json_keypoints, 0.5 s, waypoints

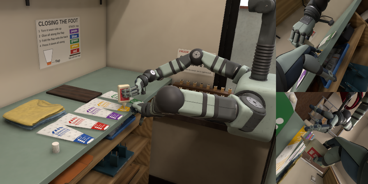R 624 74 880, 70 67 -25, -69 73 2, 23, tips 12 18 105, 17 54 106, 3 53 105, -11 52 103. L 552 79 785, 45 -24 -86, -75 43 -51, 61, tips 12 10 103, 13 -89 104, 5 -37 63, -9 -34 55. Base. Camera 78 1109 1331, 39 -85 -35, -90 -43 4
{"right": {"points": [540.5, -6.7, 909.6, 639.3, 58.0, 879.5, 609.6, 89.4, 880.4], "thumb": [12.3, 17.7, 105.1], "index": [17.3, 54.1, 105.5], "middle": [3.4, 53.1, 105.4], "ring": [-10.8, 52.4, 102.6]}, "left": {"points": [498.2, 108.0, 887.8, 521.8, 95.9, 764.0, 582.1, 61.5, 805.2], "thumb": [12.3, 10.3, 103.3], "index": [13.1, -89.3, 103.7], "middle": [4.8, -36.7, 62.9], "ring": [-8.7, -33.8, 55.4]}, "base": [0.0, 0.0, 0.000]}

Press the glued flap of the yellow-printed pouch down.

{"right": {"points": [540.7, -6.8, 908.8, 634.2, 63.5, 878.5, 614.9, 83.9, 879.1], "thumb": [12.3, 32.8, 102.1], "index": [17.2, 46.3, 103.3], "middle": [3.7, 48.4, 103.6], "ring": [-11.4, 50.5, 101.7]}, "left": {"points": [498.3, 112.9, 883.7, 521.6, 101.1, 759.9, 581.6, 66.9, 800.3], "thumb": [12.7, 9.8, 103.5], "index": [12.3, -88.8, 103.9], "middle": [4.8, -36.7, 62.8], "ring": [-8.7, -33.5, 55.7]}}
